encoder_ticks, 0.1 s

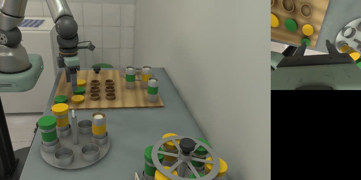R joints 11 21 -38 120 18 44 -80, 348 -289 969, 0 -1 -100, 35 -93 1, 70. Torso joints 529. Base. Camera 469 -1188 1414, 14 87 -47, 99 -13 5
2168,2288,1618,3411,2252,2554,1135,70,529,0,0,2048

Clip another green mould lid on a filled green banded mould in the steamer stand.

2105,2264,1630,3473,2244,2509,1203,70,529,0,0,2048
